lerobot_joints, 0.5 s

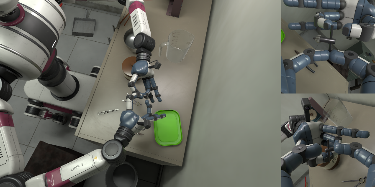R joints 88 57 99 98 158 39 -129, 609 -103 217, 20 97 -17, 74 -26 -62, 16, tips 0 -18 129, 23 103 129, 0 16 130, -23 103 129. L joints 82 34 101 101 -60 -19 84, 589 -92 187, 19 -97 -17, -74 -26 62, 0, tips 0 10 129, 23 -85 142, 0 -5 131, -23 -85 142. Torso joints 169. Camera 651 -337 905, -9 34 -94, 97 26 0
{"right_j1.pos": 87.6, "right_j2.pos": 56.9, "right_j3.pos": 99.5, "right_j4.pos": 98.4, "right_j5.pos": 157.6, "right_j6.pos": 38.5, "right_j7.pos": -128.7, "right_grip.pos": 13, "right_thumb_x.pos": 0.0, "right_thumb_y.pos": -18.2, "right_thumb_z.pos": 129.3, "right_index_x.pos": 23.0, "right_index_y.pos": 103.2, "right_index_z.pos": 128.6, "right_middle_x.pos": 0.0, "right_middle_y.pos": 16.0, "right_middle_z.pos": 130.4, "right_ring_x.pos": -23.0, "right_ring_y.pos": 103.2, "right_ring_z.pos": 128.6, "left_j1.pos": 82.2, "left_j2.pos": 33.9, "left_j3.pos": 101.2, "left_j4.pos": 100.9, "left_j5.pos": -59.5, "left_j6.pos": -19.2, "left_j7.pos": 83.6, "left_grip.pos": 0, "left_thumb_x.pos": 0.0, "left_thumb_y.pos": 10.0, "left_thumb_z.pos": 129.1, "left_index_x.pos": 23.0, "left_index_y.pos": -85.4, "left_index_z.pos": 142.3, "left_middle_x.pos": 0.0, "left_middle_y.pos": -4.6, "left_middle_z.pos": 130.8, "left_ring_x.pos": -23.0, "left_ring_y.pos": -85.4, "left_ring_z.pos": 142.3, "t1.pos": 168.9}

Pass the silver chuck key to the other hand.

{"right_j1.pos": 83.7, "right_j2.pos": 54.2, "right_j3.pos": 104.0, "right_j4.pos": 97.9, "right_j5.pos": 152.2, "right_j6.pos": 37.7, "right_j7.pos": -124.8, "right_grip.pos": 13, "right_thumb_x.pos": 0.0, "right_thumb_y.pos": -18.0, "right_thumb_z.pos": 129.1, "right_index_x.pos": 23.0, "right_index_y.pos": 103.4, "right_index_z.pos": 128.9, "right_middle_x.pos": 0.0, "right_middle_y.pos": 16.0, "right_middle_z.pos": 130.2, "right_ring_x.pos": -23.0, "right_ring_y.pos": 103.4, "right_ring_z.pos": 128.9, "left_j1.pos": 82.0, "left_j2.pos": 33.9, "left_j3.pos": 101.3, "left_j4.pos": 100.8, "left_j5.pos": -59.5, "left_j6.pos": -19.2, "left_j7.pos": 83.4, "left_grip.pos": 0, "left_thumb_x.pos": 0.0, "left_thumb_y.pos": 4.2, "left_thumb_z.pos": 125.1, "left_index_x.pos": 23.0, "left_index_y.pos": -88.4, "left_index_z.pos": 140.3, "left_middle_x.pos": 0.0, "left_middle_y.pos": 1.7, "left_middle_z.pos": 127.5, "left_ring_x.pos": -23.0, "left_ring_y.pos": -88.4, "left_ring_z.pos": 140.3, "t1.pos": 169.9}
